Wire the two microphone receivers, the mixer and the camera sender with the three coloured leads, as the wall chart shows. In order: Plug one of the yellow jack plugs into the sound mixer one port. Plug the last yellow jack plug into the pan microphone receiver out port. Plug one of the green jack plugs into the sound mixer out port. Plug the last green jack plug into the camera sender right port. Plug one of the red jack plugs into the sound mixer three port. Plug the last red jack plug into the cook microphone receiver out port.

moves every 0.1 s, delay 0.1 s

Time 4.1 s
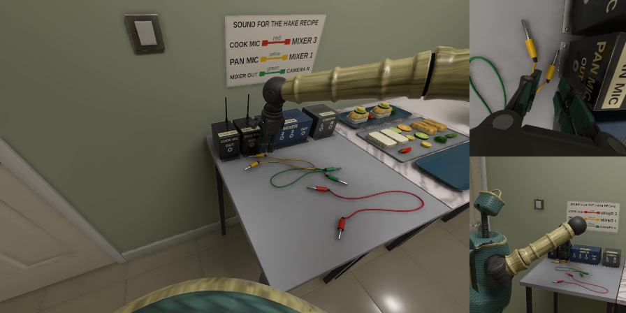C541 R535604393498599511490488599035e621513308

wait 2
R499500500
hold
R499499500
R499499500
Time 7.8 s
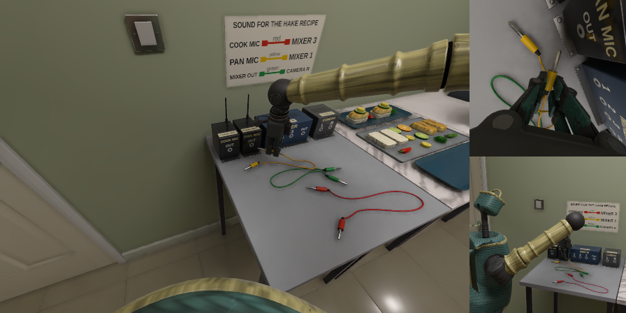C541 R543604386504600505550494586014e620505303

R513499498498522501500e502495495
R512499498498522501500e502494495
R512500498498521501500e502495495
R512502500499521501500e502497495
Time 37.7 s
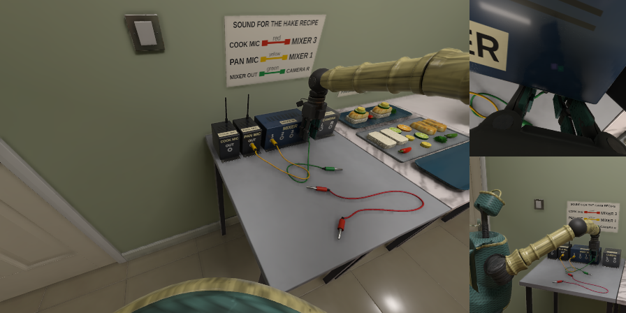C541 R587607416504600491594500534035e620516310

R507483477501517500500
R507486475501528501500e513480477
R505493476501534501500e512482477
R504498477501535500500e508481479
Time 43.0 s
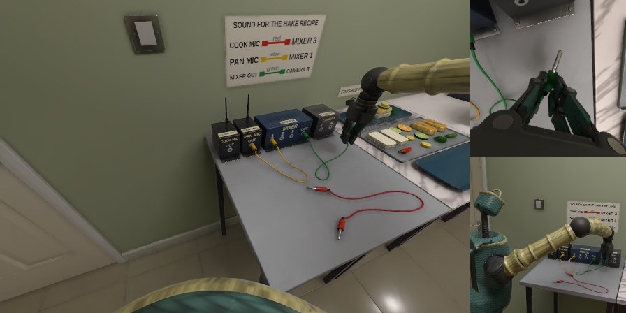C541 R626603406500600500600500496014e640513291

R514511531501470499500e496529524
R505514526501479499500
R498514518501489499500
R496507509
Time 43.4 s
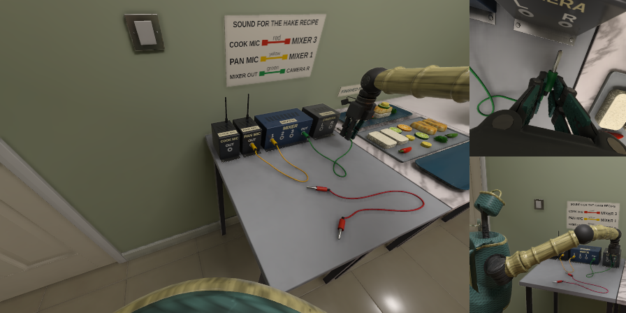C541 R631607417500600500594500533014e638523300

R498501503
hold
hold
hold
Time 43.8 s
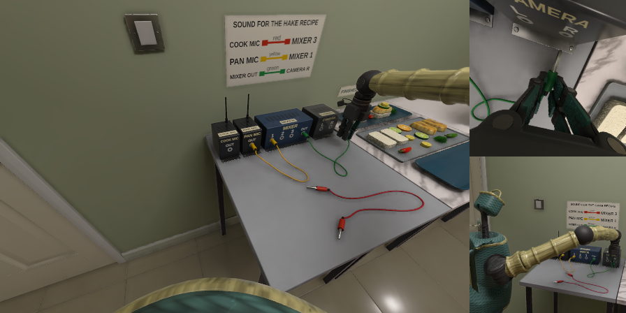C541 R631608419500600501594499535014e637523301

R498500502499500500500
R497499504
R497500505
R497500505
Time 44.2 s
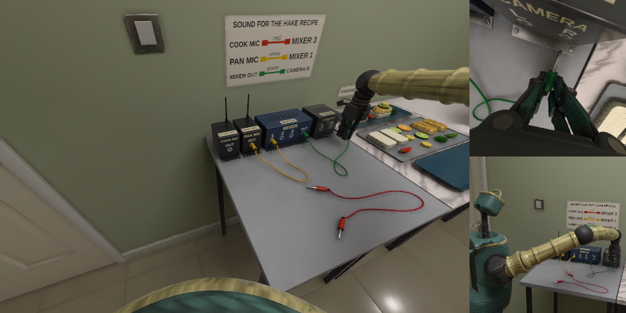C541 R630608420500600500594500535014e636524303

R498499505
R498499505
R498499505
R497500505
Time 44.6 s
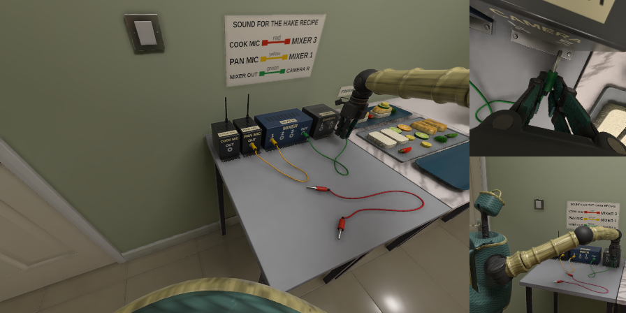C541 R629609422500600500594500535014e634525305

R497499505
R497499506
R498499506
R498500505
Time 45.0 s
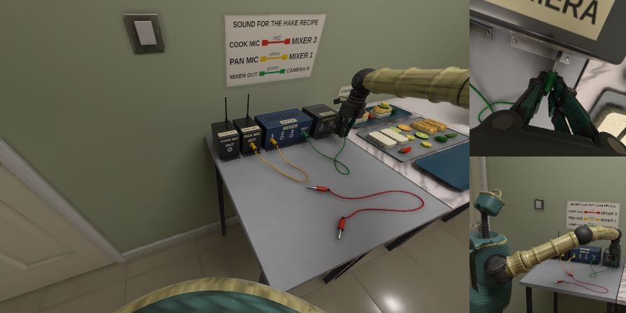C541 R628608424500600500594500535014e632526307

R498500505
R498500505
R498500505
R498500506
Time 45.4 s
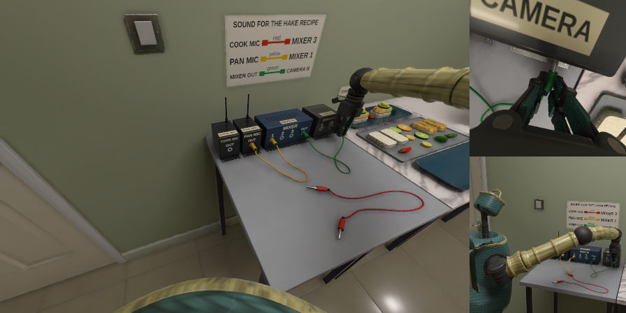C541 R628608427500600500594500535014e631527309

R497500507
R497500507
R497500506
R498500507
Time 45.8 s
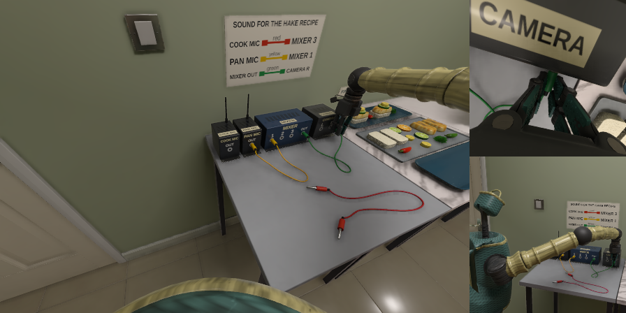C541 R627608429500600500594500535014e629528311

R497501508
R496501509
R496501510
R496501510
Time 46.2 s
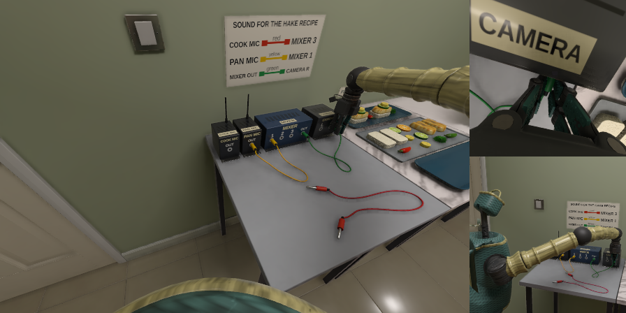C540 R626608430500600499594500535014e627530313

R496500510
R496500510
R496500510
R496500511
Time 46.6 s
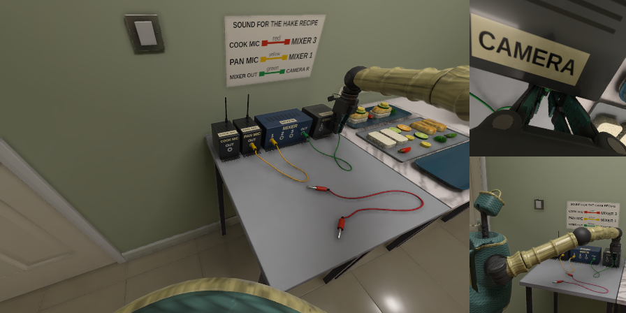C540 R626608433500600499594500535014e625531315

R496500511
R496500511
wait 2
R498500505
R500500500e508497493
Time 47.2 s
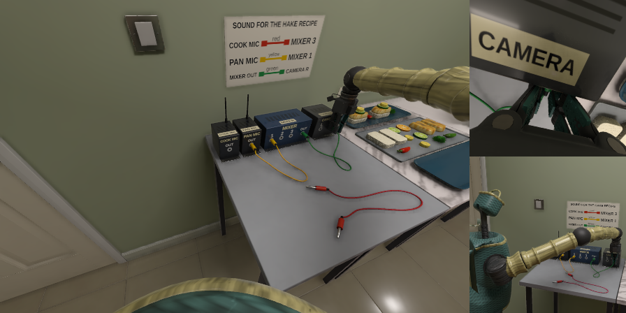C540 R625608433500600499594500535014e625531315

R500500499
hold
R499500500
R500500500
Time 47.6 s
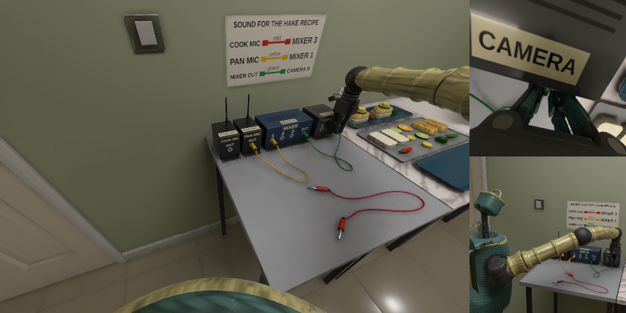C541 R626608431500600500594500534014e627530313

R501500499500500500521
R501499499
R500499500
hold
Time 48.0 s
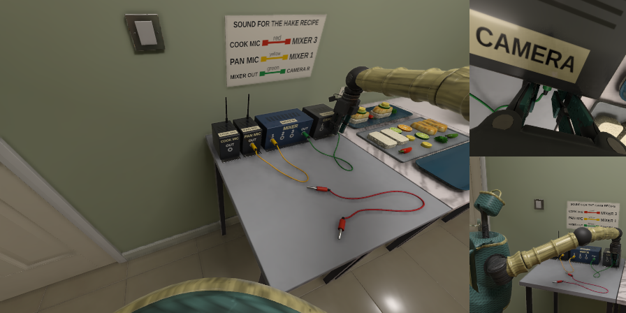C541 R626608431500600500594500534035e627530313

R498499499
R501492493
R503485485500498500500
R501480472500492500500
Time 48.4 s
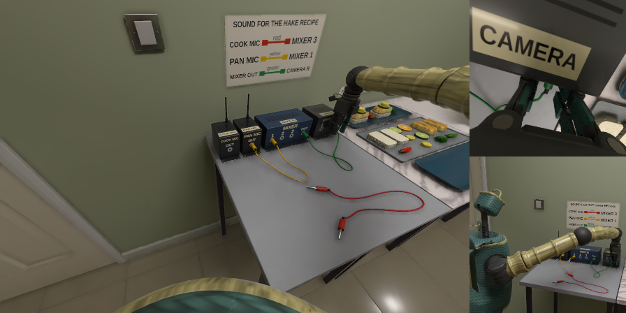C541 R627606429501600500594500535035e629527309

R497481460500484500500e528476464
R490488453500478501500e532479459
R485496451500475501500e529482460
R481501451499473500500e526487463
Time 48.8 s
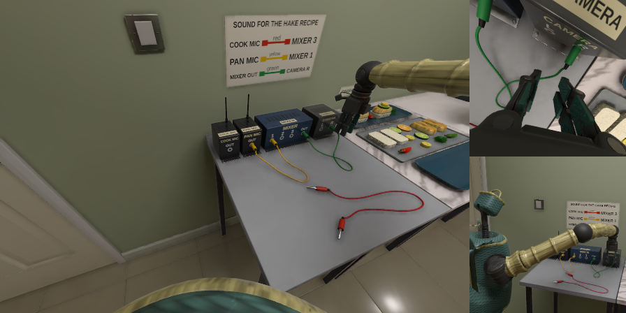C541 R624600412500600501582499557035e641517293

R479502450499471500500e525492465
R479502450499470501500e524495466
R479502450499469501500e522497467
R479503451499468500500e521500469
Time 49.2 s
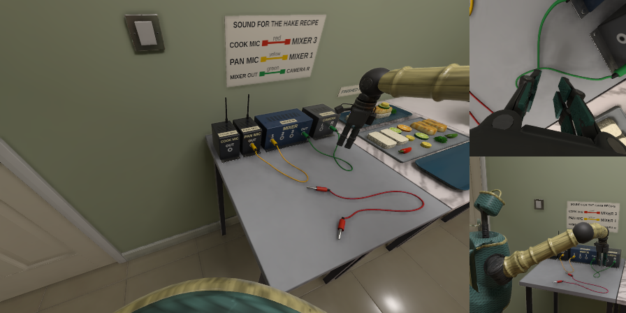C541 R615601391500600501550499587035e652514277

R479503451499468500500e520503470
R479503451499467501500e519504470
R479503450498467501500e518505471
R479503450498468500500e517506473
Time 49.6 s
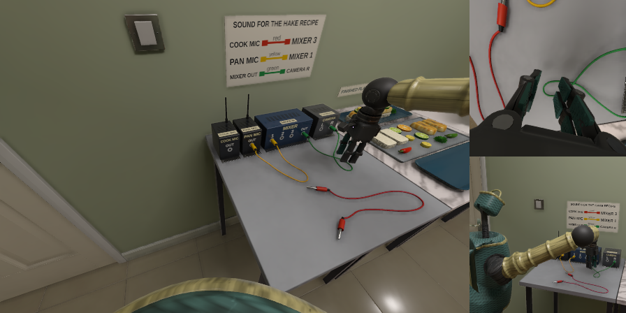C541 R606602370500600501504499600035e660515264

R479503451499468500500e515506474
R479503451499468500500e514506474
R480503451499469500500e514507474
R479503451499471501500e513508476
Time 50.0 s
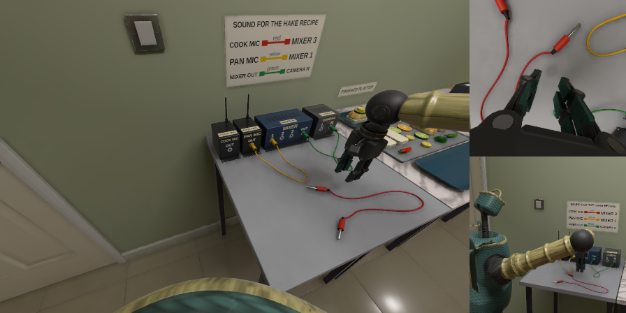C541 R598604348501600501457500590035e666517252

R479503451499472501500e511508477
R480503452499474500500e509507479
R481503455498477500500e508506482
R485502464498483500500e506505487
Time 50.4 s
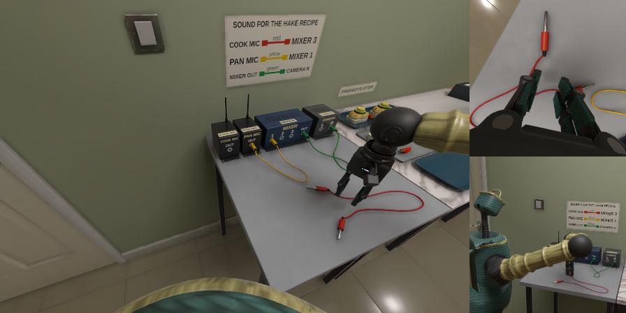C541 R589605328501600501425500567035e671520243

R489501475499489500500
R494501488499494501500
hold
R500500500499500500500
